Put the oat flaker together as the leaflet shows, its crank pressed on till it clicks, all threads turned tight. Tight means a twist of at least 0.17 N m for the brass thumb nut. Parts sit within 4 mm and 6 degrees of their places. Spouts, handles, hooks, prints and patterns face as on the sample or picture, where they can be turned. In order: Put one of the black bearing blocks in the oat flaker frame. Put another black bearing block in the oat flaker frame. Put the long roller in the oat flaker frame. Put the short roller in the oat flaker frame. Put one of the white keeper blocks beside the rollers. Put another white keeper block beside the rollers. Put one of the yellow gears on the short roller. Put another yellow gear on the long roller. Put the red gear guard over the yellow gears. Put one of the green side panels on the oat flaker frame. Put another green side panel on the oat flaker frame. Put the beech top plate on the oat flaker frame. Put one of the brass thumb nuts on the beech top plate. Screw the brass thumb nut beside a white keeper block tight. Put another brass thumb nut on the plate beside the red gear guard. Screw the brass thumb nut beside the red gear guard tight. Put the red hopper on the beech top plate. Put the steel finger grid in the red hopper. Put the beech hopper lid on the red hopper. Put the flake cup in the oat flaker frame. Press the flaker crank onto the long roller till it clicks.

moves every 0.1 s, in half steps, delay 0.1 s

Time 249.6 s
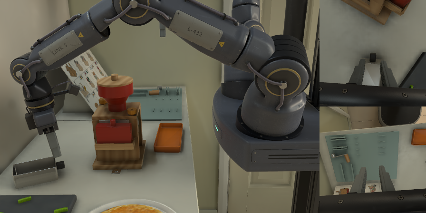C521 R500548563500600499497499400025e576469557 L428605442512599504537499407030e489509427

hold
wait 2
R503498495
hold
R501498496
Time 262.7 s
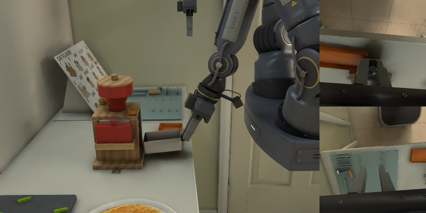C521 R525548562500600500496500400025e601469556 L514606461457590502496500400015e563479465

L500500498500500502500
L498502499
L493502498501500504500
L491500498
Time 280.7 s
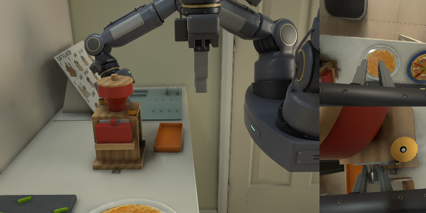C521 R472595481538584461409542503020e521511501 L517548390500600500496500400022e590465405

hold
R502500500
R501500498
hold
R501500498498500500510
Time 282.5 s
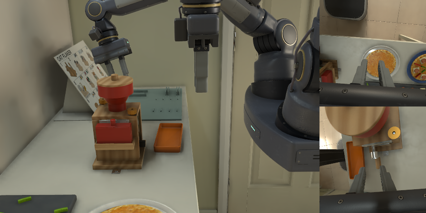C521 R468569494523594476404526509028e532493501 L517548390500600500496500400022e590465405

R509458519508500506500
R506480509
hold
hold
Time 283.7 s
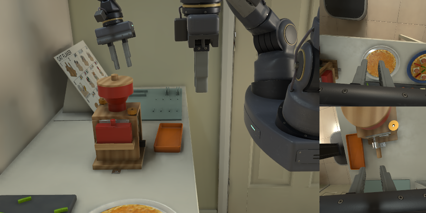C521 R469562497519596481403521510028e535490501 L517548390500600500496500400022e590464405

hold
hold
hold
hold
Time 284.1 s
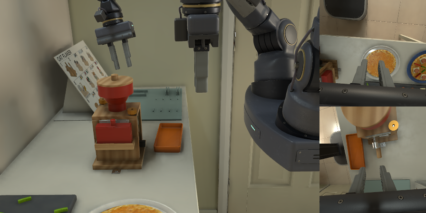C521 R469562497519596481403521510028e535490501 L517548390500600500496500400022e590464405

hold
hold
hold
hold
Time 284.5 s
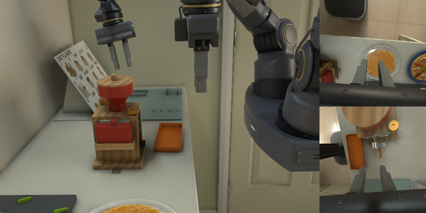C521 R469562497519596481403521510028e535490501 L517548390500600500496500400022e590464405

done
